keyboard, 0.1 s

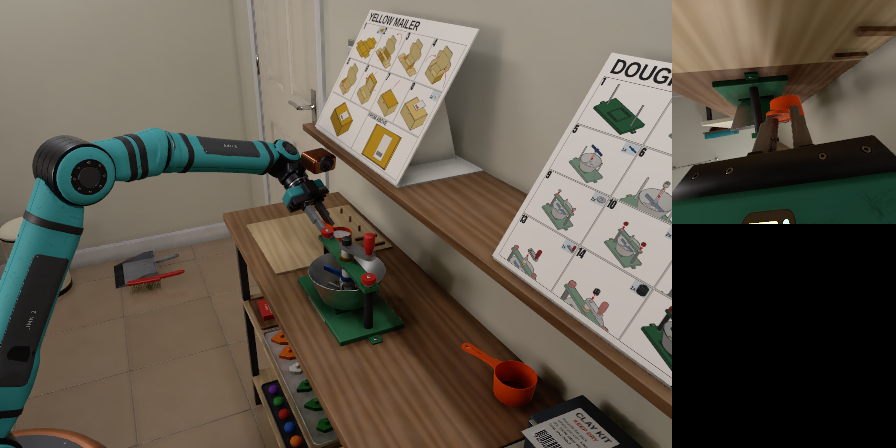R -43 624 1235, 53 58 -62, 76 0 65, 19. Base. Camera 722, -1 45 89, 100 2 0

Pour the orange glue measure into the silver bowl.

> a18 r6 s2 x18
